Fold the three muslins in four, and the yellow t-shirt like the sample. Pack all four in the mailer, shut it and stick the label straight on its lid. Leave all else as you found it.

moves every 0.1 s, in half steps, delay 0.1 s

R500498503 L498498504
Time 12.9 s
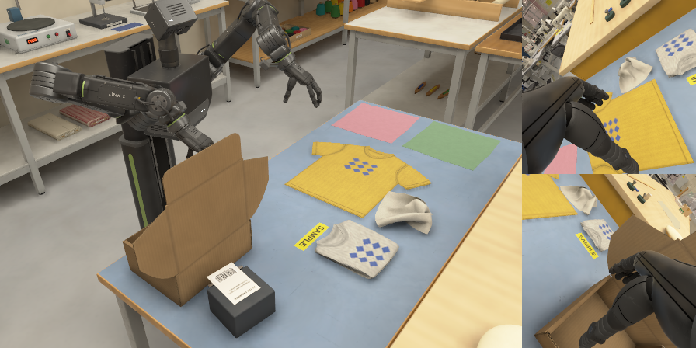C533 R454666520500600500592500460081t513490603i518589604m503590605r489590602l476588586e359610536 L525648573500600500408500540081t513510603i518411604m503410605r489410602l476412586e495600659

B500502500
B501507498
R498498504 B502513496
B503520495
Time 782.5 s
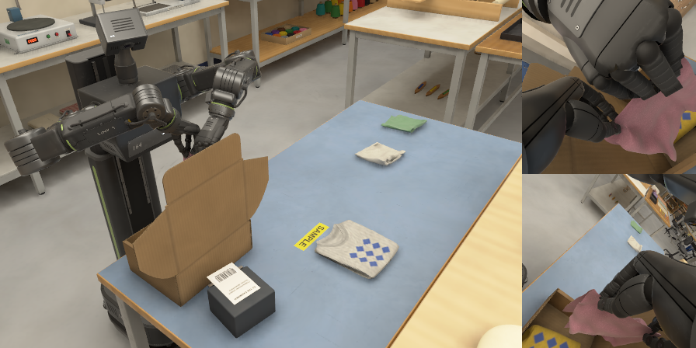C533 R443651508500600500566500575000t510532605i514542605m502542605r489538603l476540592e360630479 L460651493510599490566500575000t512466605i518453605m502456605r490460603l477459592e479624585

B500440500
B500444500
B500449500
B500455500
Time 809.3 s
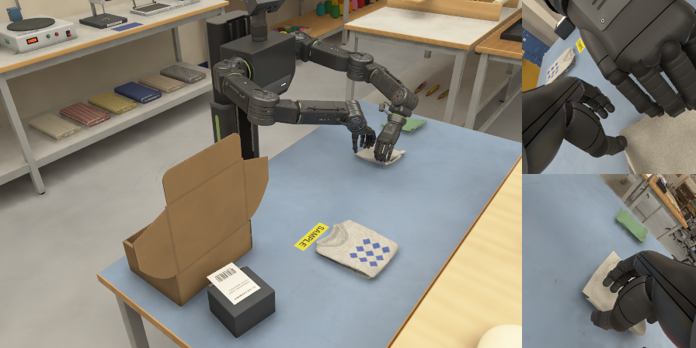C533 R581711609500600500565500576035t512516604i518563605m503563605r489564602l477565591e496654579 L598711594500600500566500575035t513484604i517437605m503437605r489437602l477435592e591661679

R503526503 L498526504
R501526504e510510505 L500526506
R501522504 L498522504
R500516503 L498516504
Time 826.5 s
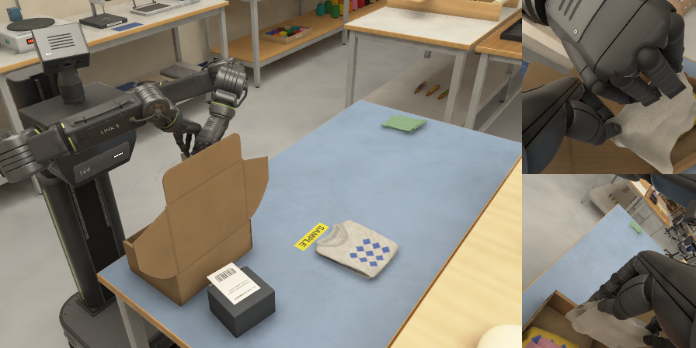C533 R447651511500600501566500575000t510531605i521537604m503542607r489539602l477540592e367621462 L463651496510599491565500576000t513468604i514456606m502460606r489462602l477460592e468628586

hold
hold
R501510501 L503510503
R507524502 L508524503
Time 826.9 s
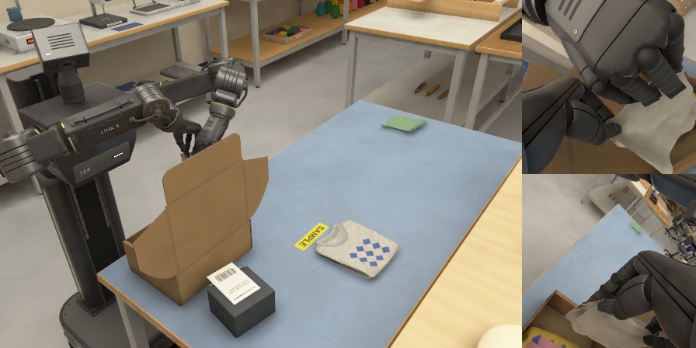C533 R447651511500600501566500575000t510531605i521537604m503542607r489539602l477540592e367621462 L463651496510599491565500576000t513468604i514456606m502460606r489462602l477460592e468628586

R510542502 L513542502
R510554499 L514554500500500497500
R504566496500498497500 L507564496502500496500
R499574493502498496500e496536481 L499572493506500495500e505522490
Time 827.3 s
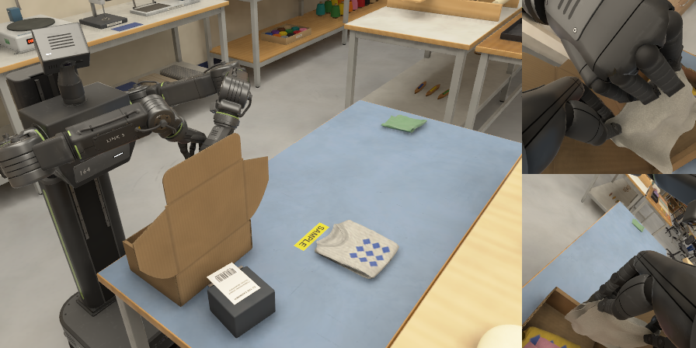C533 R449659511500600501566500575000t510531605i521537604m503542607r489539602l477540592e368624461 L465659496511599491565500576000t513468604i514456606m502460606r489462602l477460592e469632587

R489576488503500497500e489536477 L489574485507500493500e502518482
R481572480503500497500e482536475 L481572480509500492500e499516473
R471566469500500500500 L471566469e497518465
R463558461497500503500 L463558461e494518459
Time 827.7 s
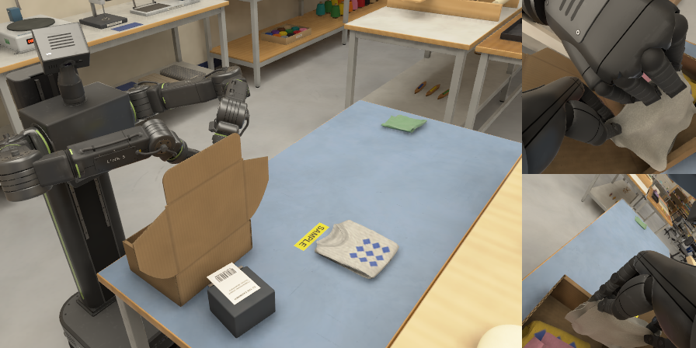C533 R448673508502600502566497575000t510531605i521537604m503542607r489539602l477540592e367631457 L464673493515599496565494576000t513467604i514456606m502460606r489462602l477460592e470635585

R459552456496500504500 L458550455e493518454
R456548456494500505500 L458550455e492520453
R456550456493500507500 L458550455e489518450
R458550455493500507500 L458550455
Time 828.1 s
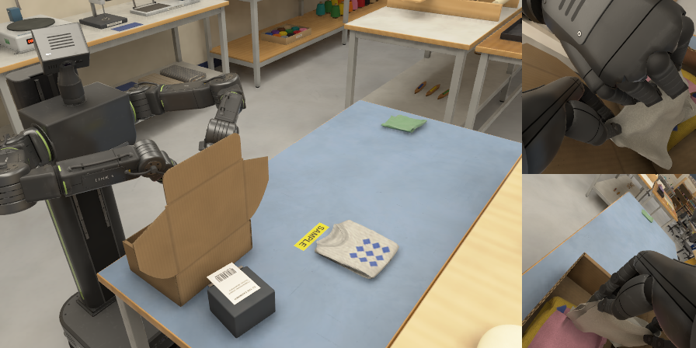C533 R441682501500600500566500575000t510531605i521537604m503542607r489539602l477540592e360635452 L458682486515599497565492575000t513467604i514456606m502460606r489462602l477460592e469638578

R459552456491500508500 L459552456
R460552458491500508500 L459552456497500500500
R462556459490500510500 L460554458496500501500
R460554460490500510500 L462554459494500503500
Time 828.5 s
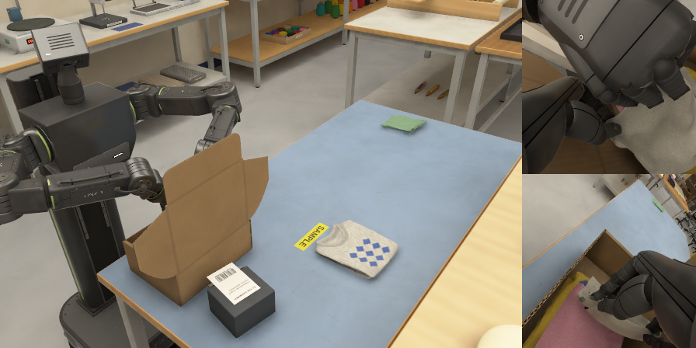C533 R433693492495600494565508575000t510531605i521537604m503542607r489539602l477540592e354639449 L450692477515599496565493575000t513467604i514456606m502460606r489462602l477460592e467642569

R463550463490500510500 L464552462
R466546466491500508500e482510492 L467546465494500503500
R473536474493500507500 L473536471494500503500
R478528479494500505500 L479528478
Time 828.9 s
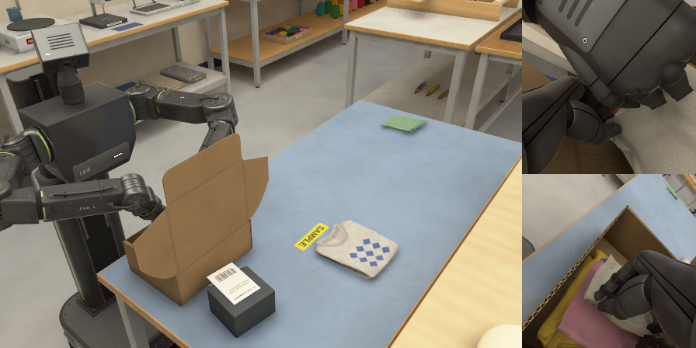C533 R427702484489599488565516575000t510531605i521537604m503542607r489539602l477540592e350642447 L443702469513599494565496576000t513467604i514456606m502460606r489462602l477460592e464648562

R486516488494500503500 L486516488
L494506497499500501500
hold
hold
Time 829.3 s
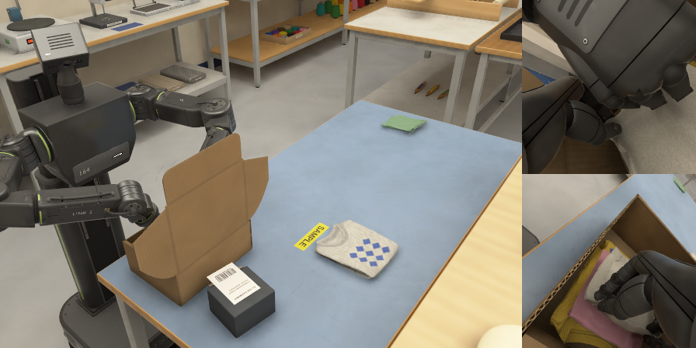C533 R425705482488598486564519574000t510531605i521537604m503542607r489539602l477540592e348642446 L441705467512599493565497576000t513467604i514456606m502460606r489462602l477460592e462650559

R500498503
hold
L499498501
hold
R499500501499500501500 L497500500499500501500
R497500500497500503500 L497500500497500503500
R496502498496500504500 L496502498496500504500
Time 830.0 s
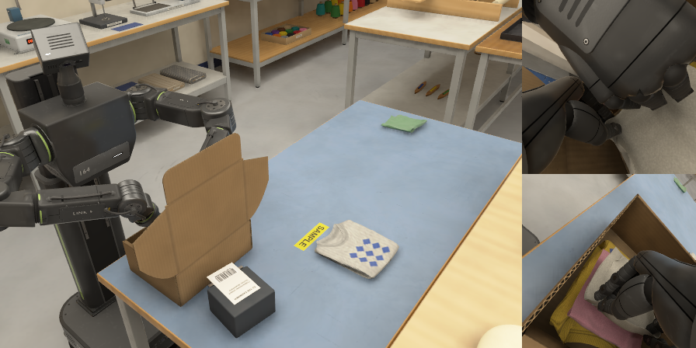C533 R425705482488598485564519574000t510531605i521537604m503542607r489539602l477540592e348642446 L441705467512599492565498576000t513467604i514456606m502460606r489462602l477460592e462651559

R496502498494500505500e504498502 L497502497493500504500e500506500
R496502498494500505500e508496503 L496502498
R496502498e508496503 L497502500496500504500
L497500500
